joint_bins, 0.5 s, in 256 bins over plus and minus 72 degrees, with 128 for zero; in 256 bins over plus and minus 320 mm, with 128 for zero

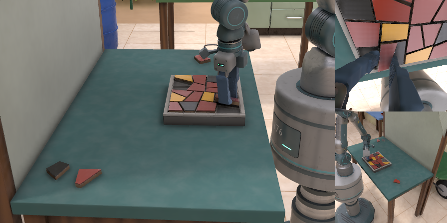R joints 7 9 144 -10 32 -129, 315 -57 56, -10 -8 -99, -75 -65 13, 30. Torso joints 140. Base. Camera 870 1006 604, -29 -85 -45, -94 33 -2

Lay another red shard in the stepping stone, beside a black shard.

128 128 128 128 127 128 73 128 128 128 128
